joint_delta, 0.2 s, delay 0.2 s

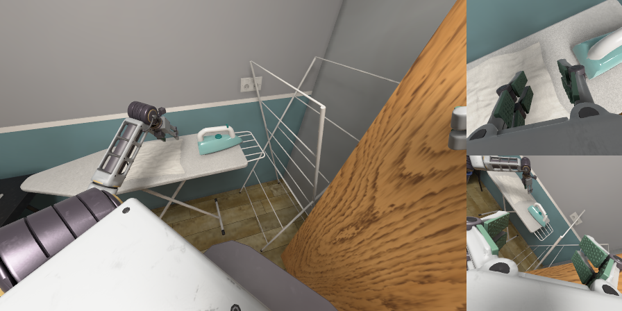R joints 19 134 16 130 15 39 -83, 389 -75 1427, 31 84 -45, 91 -13 39, 112. L joints -14 43 41 113 -141 88 26, 461 677 1031, 48 29 -82, 63 -77 9, 56. Torso joints 402. Camera 93 47 1493, 61 40 -68, 55 -84 0

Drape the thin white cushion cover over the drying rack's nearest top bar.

R502499499502500500500500 L498533388418428463619501
